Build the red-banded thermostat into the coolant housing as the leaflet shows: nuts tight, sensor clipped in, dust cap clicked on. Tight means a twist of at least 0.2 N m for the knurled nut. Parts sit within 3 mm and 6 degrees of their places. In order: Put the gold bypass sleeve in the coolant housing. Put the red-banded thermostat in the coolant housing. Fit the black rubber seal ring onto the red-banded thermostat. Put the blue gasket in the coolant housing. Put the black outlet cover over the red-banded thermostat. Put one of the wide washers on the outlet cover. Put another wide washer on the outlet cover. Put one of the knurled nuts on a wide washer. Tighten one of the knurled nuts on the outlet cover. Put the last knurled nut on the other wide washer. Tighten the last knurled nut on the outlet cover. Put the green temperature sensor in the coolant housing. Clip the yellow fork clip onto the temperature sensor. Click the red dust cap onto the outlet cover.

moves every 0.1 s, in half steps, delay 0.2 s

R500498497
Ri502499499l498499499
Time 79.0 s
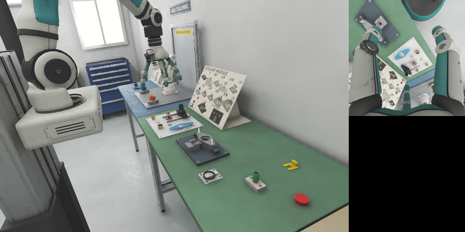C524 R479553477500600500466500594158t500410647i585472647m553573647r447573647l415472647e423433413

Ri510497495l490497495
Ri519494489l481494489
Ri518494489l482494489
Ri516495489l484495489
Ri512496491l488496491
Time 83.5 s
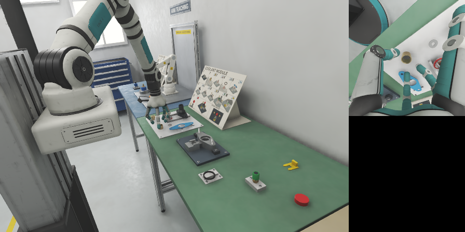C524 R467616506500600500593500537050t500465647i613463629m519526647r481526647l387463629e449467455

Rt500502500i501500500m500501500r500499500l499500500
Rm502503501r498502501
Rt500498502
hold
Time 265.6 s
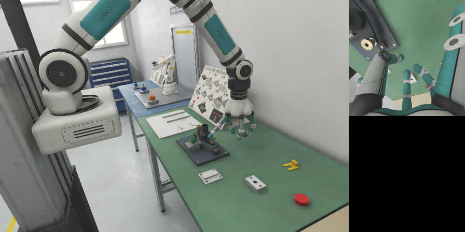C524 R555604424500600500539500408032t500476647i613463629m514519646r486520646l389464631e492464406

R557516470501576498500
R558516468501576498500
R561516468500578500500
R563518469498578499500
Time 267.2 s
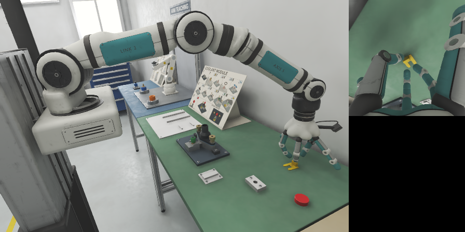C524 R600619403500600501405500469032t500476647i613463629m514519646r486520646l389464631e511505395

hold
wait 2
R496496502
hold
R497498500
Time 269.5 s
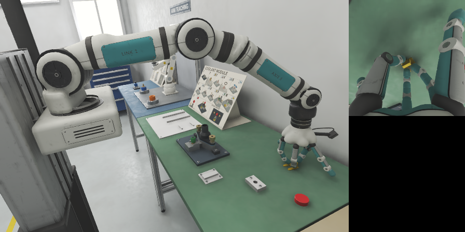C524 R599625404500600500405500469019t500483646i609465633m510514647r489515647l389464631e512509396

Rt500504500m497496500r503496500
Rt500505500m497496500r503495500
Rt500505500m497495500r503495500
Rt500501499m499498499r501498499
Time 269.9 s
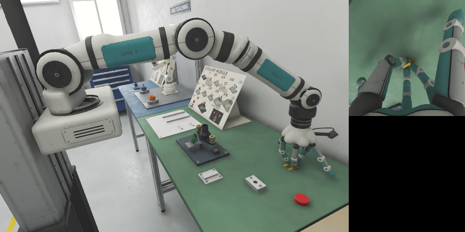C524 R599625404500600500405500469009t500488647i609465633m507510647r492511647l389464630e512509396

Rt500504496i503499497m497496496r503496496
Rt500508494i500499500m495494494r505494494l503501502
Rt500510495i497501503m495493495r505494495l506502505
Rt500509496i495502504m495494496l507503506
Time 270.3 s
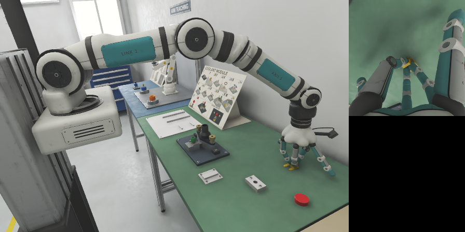C524 R599625404500600500405500469007t500488646i609465633m507509647r493509647l389464631e512509396

Ri494502505l505502504
Rt500508495i495502504l503501502
Ri495501503
hold
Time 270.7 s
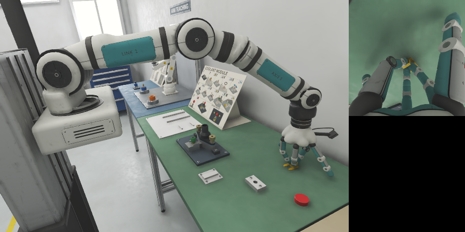C524 R599625404500600500405500469006t500490646i603467637m506509647r493509646l399467639e512509396

R496496499
R483484499500494500500i496502502l497499498
R466474500500484500500i495502503l497499498
R439470501500466500500i494502503
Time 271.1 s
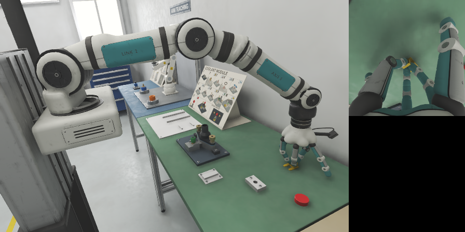C524 R598625404500600500405500468006t500490646i599468640m506509647r493509646l403469642e511506396

R415472501500446500500i495502503
R403472499500432500500
R403476499500426500500i496501502m495493495
R409478499500426500500
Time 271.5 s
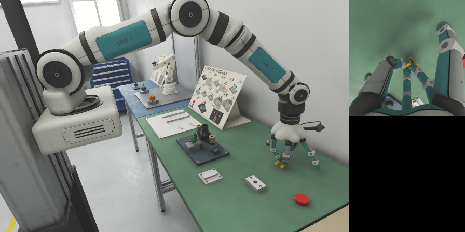C524 R584619404501600500420501441006t500490646i592470644m506509647r493509646l402468641e506486396

R415480501500424503500
R419482502500424503500
R421482504499424502500
R423482508500424500500
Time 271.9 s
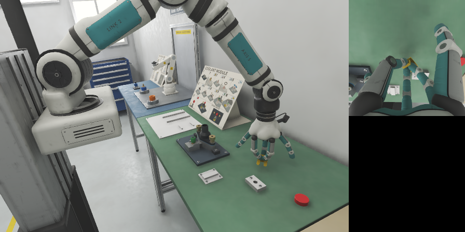C524 R565615404501600500464501407006t500490646i589471645m506509646r493509646l402468641e499472396

R426482513500424500500
R429482516499424502500
R429480519499424502500
R431480526500424500500
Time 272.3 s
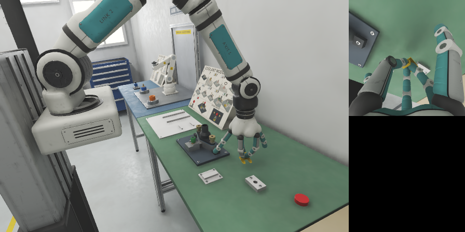C524 R548611406501600500521500402006t500490646i589471645m506509646r493509646l402468641e491462398

R433482530500424500500
R432482534499424502500
R434480538500426503500
R436480545502426501500
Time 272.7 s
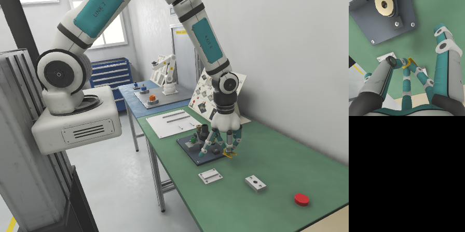C524 R534607412501600500571499429006t500490646i589471645m506509646r493509646l402468641e484455402

R435482549500424500500
R432480555500424500500
R428480560500424500500
R423488566502426501500
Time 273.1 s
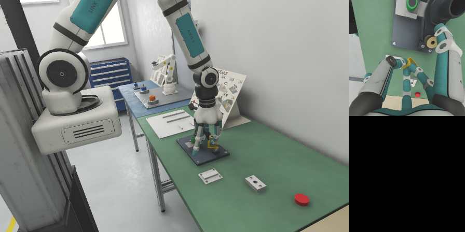C524 R519603422501600500598499479006t500490646i589471645m506509646r493509646l402468641e475449408

R418500569502430501500
R427528561500454500500
R444556547500482500500
R469562524
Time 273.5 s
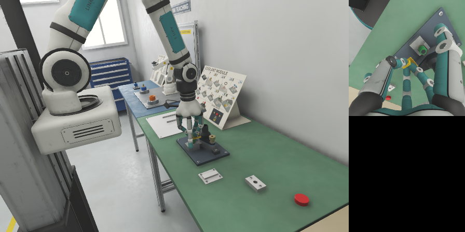C524 R503602437501600500595499531006t500490646i589471645m506509646r493509646l402468641e468447417

R490550505
R500528497
hold
R497498497
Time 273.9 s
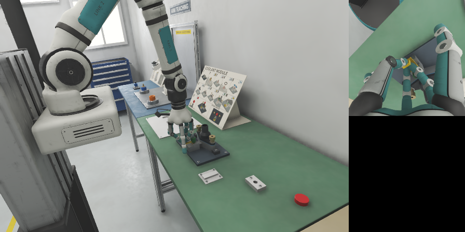C524 R497615442501600500594500535006t500490646i589471645m506509646r493509646l402468641e473454424

hold
R498498499502500501500
R500500497499500504500
R500502494498500506500
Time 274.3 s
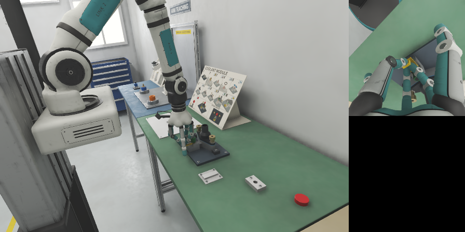C524 R497615442501600500594499535006t500490646i589471645m506509646r493509646l402468641e473454424

R501504496498500506500
R501506498499500507500
R503504500
R504500501
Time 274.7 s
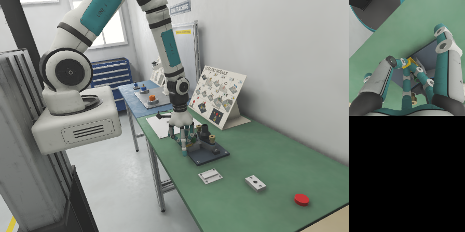C524 R497616442496600499594504535006t500490646i589471645m506509646r493509646l402468641e475456424

R507498501
R507500501500500497500
R509500502501500496500
R509498502501500496500
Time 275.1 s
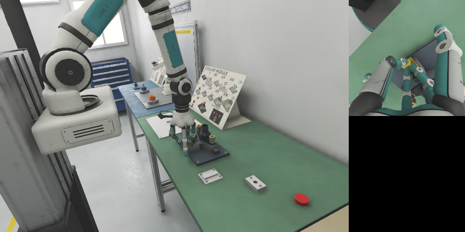C524 R498616442495600499594505535006t500489646i589471645m506509646r493509646l402468641e476457424

R507498501501500496500
R507500501502500494500m496493496r505495496
hold
hold
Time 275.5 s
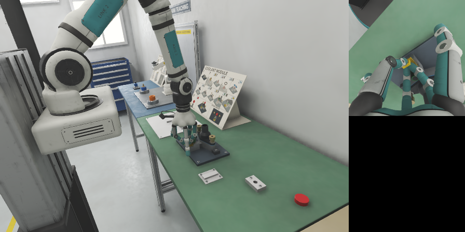C524 R501616443498600499594502535006t500489646i589471645m506509646r493509646l402468641e476457425

Rt500507497m497495497r504496498
Rt500503499m499498499r502498499l499500500
R500498497t500499500m500500499r500500499
Rm500501500r500500499
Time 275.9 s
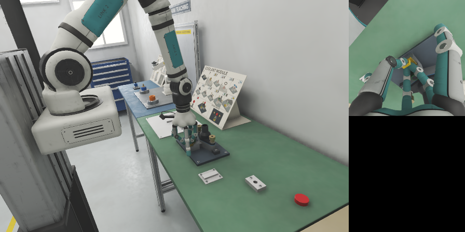C524 R501616443500600500594500535007t500489647i589471645m507509647r493510647l402468641e476457425

Rt500499499r499501499
R498498499m501501500r499501500l501500501
Rt500497500m502502500r498502500l500500501
Rt500497500m502502500
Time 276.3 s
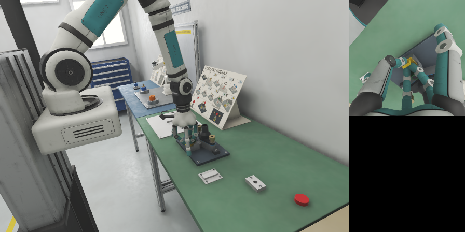C524 R501616443500600500594500535010t500487646i589471645m507510647r492511646l401468641e476457425

Rr499502500
Ri506498497m501502500l497499498
R498498496i513496492l494498496
R500498494t500499500i515495491l489496492
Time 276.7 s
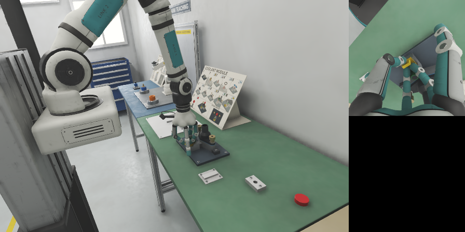C524 R501616443500600500594500535015t500484646i590471645m509512647r491513646l402468641e476457425

Ri514496490l492497494
Ri511496491
Ri508498494l494498495
hold
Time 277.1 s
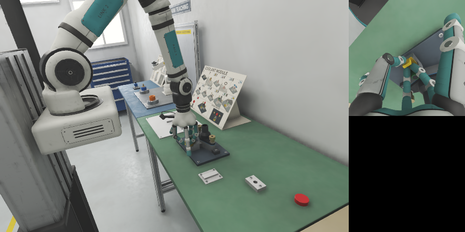C524 R501616443500600500594500535016t500484646i607465634m509513646r491513646l393465634e476457424

R498492499
R500478497
R488470492l498499498
R470476485501498498500i500499499l498499498
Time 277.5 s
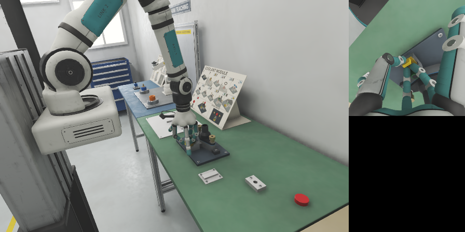C524 R501614443500600500594500535016t500484646i612464630m509513646r491513646l390464632e474455424

R462494483i501499499l498499498
R468514486500498500500
R479524490
R494526495l499500499
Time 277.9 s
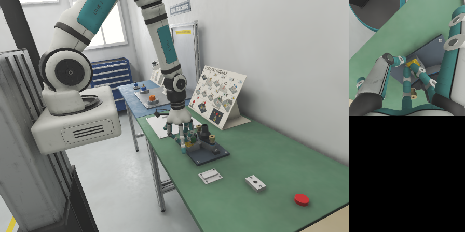C524 R495613440500600500593500536016t500484646i613463629m509513646r491513646l388463630e472453423

R506518500500498500500
R508508499
R507500501l498500498
R507498501
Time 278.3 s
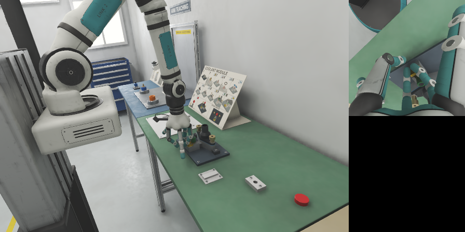C524 R495617440500600500593500537016t500484646i613463629m509513646r491513646l389464631e474456425

R507498501
R507498501l497499497
R506498500
R503498500
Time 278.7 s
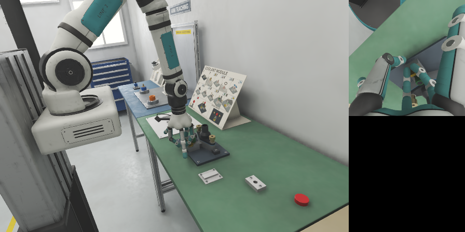C524 R497617441500600500593500537016t500484646i613463629m509513646r491513646l389464631e475456425

Rr500501501
hold
Rl498499498
R500488497t500496501m503505501r497505501
R500466497t500492500m505509500r495509500l499499499
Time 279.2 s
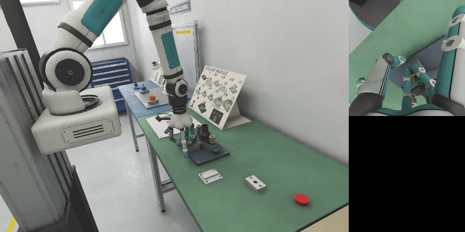C524 R497617441500600500593500537016t500484646i613463629m510512646r490513647l388464630e475456425

R514450483t500490500m508513500r492512499
R538450459t500489500m507511500r493510500
R561464437t500490500m506508500r494508500
R579484423t500493500
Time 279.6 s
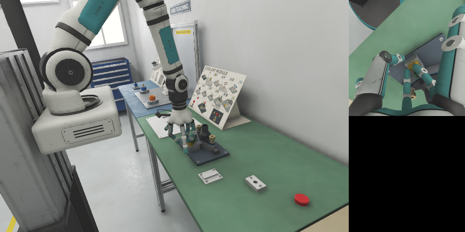C524 R500610439500600500593500537036t500475646i613463629m515522646r485522646l387463629e472450418

R585502418r498502500
R585510418
R584512416
R585512415
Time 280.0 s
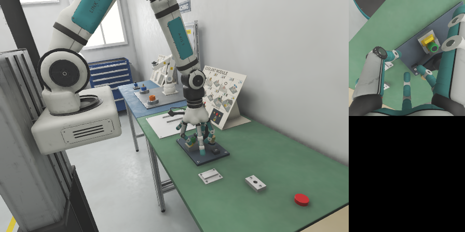C524 R517607423499600501593500537052t500466646i613463629m520528646r480528646l387463629e480452407

R585514415
R584514416
R584514416
R584512416
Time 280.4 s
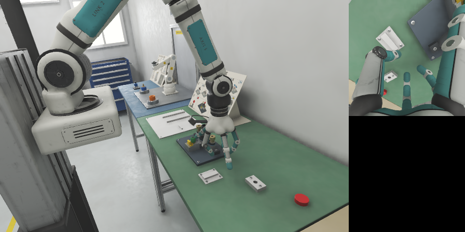C524 R536611405499600501593500537052t500466646i613463629m520528646r480527646l387463629e489459396

R584512416
R583512418
R584514419
R585512418
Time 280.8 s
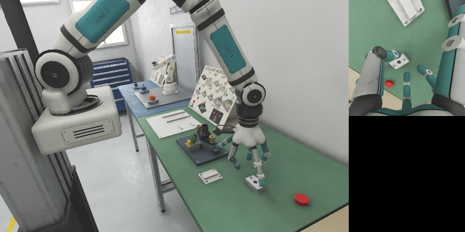C524 R555614388499600501593500537052t500466646i613463629m520528646r480527646l387463629e497469386

R581512420
R576514426
R562516440
R542516457
